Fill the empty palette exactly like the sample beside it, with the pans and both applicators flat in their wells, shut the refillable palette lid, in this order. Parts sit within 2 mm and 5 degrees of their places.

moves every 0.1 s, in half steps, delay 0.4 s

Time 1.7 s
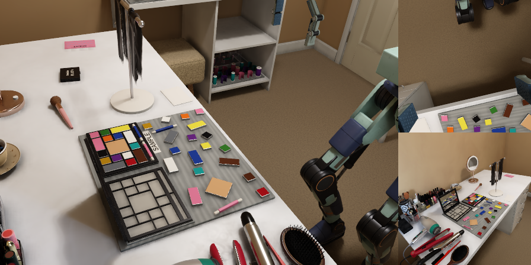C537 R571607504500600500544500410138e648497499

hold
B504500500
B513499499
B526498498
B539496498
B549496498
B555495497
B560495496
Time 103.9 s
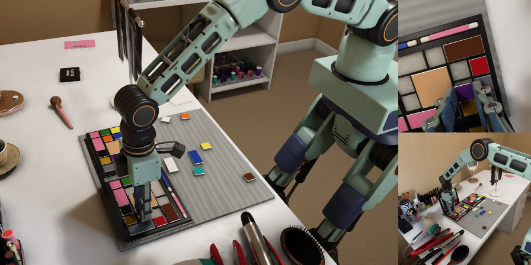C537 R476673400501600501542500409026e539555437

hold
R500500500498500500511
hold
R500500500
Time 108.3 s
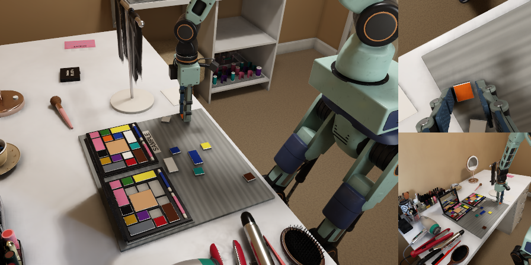C537 R499676505501600500524500403037e543531496

hold
hold
hold
R500492500
R500480500500500500496
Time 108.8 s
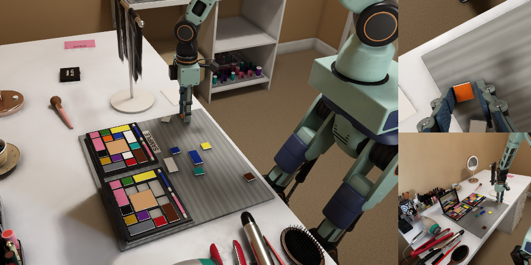C537 R499676504501600500524500403027e543531496

R496470489
R489466468500498500500
R478470439500496500500
R466480413500494498500
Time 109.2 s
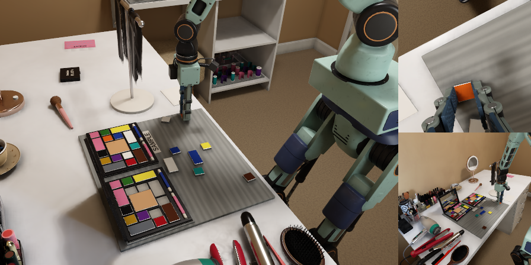C537 R499674504500600500524500403026e544529496

R461490400500494498500
R460496393500492500500
R460500393500492502500
R459502395500494502500
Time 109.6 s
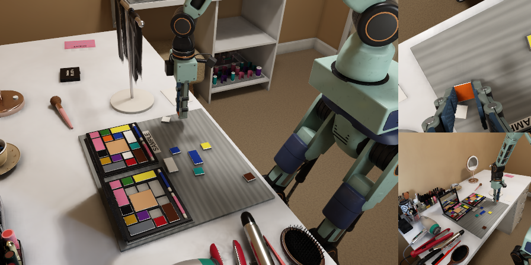C537 R494668492501600500527500404026e544526488

R460500394500494500500
R462500394500494500500
R460500394498494502500
R459502397498492502500
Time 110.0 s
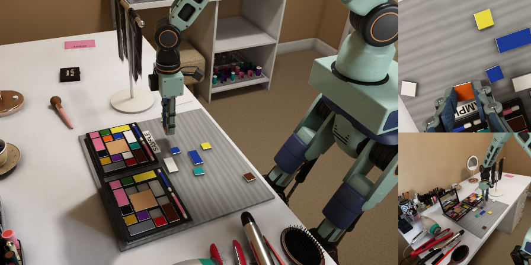C537 R485667469501600501532501405026e541530474

R459502397500492502500
R462502394500494502500
R466504403498494502500
R471508424498494500500
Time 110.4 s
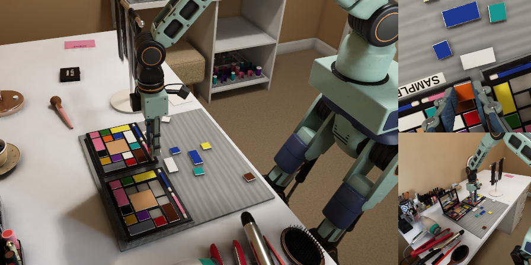C537 R476667446501600501537500407026e538538462

R478510450
R489514472500498502500
R496512487500498502500
hold
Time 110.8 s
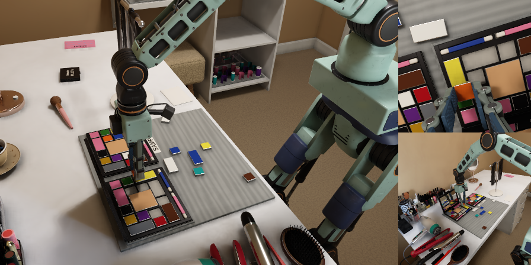C537 R468668425501600501541500409026e535549451

R498500500
hold
hold
R500506500
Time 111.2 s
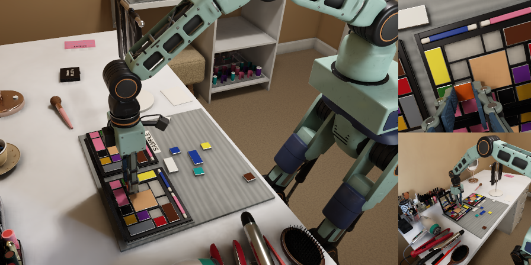C537 R467671421501600501542500409026e534553449

R498512500
R498514500
R500510500500498500500
R500506500
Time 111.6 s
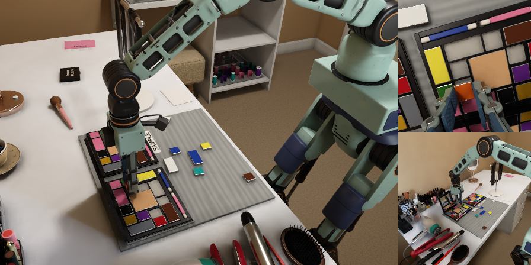C537 R466671421501600501542500409026e534553449

R500504500
hold
hold
R500500500
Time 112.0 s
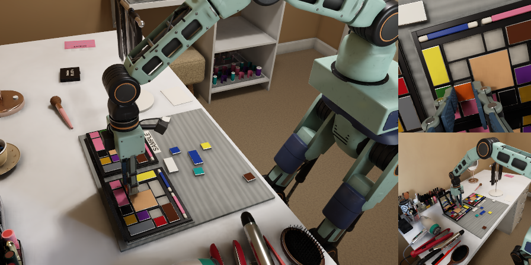C537 R466673421501600501543500410026e533555449

hold
R500500500500500498511
hold
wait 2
R500498500
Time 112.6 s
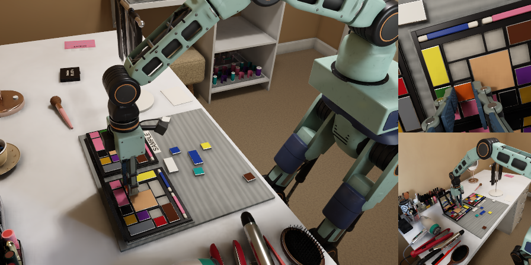C537 R466674421501600501543500410027e533556449

R500488502
R501474506500502502500
R505470527500506502500
R513474553500512500500
